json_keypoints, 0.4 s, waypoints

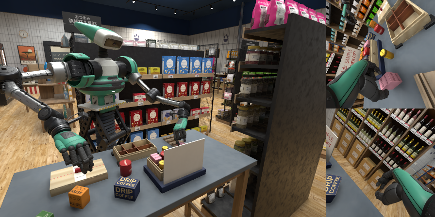R 455 -532 190, 36 -5 -93, 92 -17 36, 11, tips 15 34 124, 24 60 125, 7 60 125, -10 40 66, -21 39 60. L 570 26 72, 33 -5 -94, 17 99 0, 32, tips 15 -14 125, 15 -79 126, 6 -43 74, -10 -40 66, -21 -40 60. Base. Camera 892 -828 518, -45 85 -26, 88 47 1
{"right": {"points": [412.7, -526.0, 302.5, 440.9, -529.2, 184.9, 469.8, -534.5, 196.1], "thumb": [14.6, 33.7, 123.9], "index": [23.8, 60.4, 125.5], "middle": [6.6, 59.9, 125.0], "ring": [-9.8, 40.3, 65.6], "little": [-21.5, 38.8, 59.6]}, "left": {"points": [529.6, 32.5, 185.2, 574.0, 51.8, 72.3, 565.2, 0.6, 72.1], "thumb": [15.1, -14.3, 124.6], "index": [15.2, -79.2, 125.6], "middle": [6.0, -43.4, 74.0], "ring": [-9.7, -40.0, 66.0], "little": [-21.0, -39.5, 59.7]}, "base": [0.0, 0.0, 0.000]}

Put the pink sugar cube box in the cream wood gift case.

{"right": {"points": [412.5, -526.1, 302.5, 440.8, -529.3, 184.9, 469.6, -534.5, 196.2], "thumb": [14.7, 33.6, 123.9], "middle": [6.6, 60.0, 124.9], "ring": [-9.9, 40.2, 65.3], "little": [-21.3, 38.9, 59.6]}, "left": {"points": [530.0, 32.0, 175.2, 574.4, 50.4, 62.4, 565.9, 1.0, 62.1], "thumb": [15.1, -16.9, 124.6], "index": [15.3, -76.7, 125.6], "middle": [6.0, -43.3, 73.9], "ring": [-9.8, -40.0, 65.9], "little": [-20.8, -39.5, 59.8]}, "base": [0.1, 0.0, 0.000]}
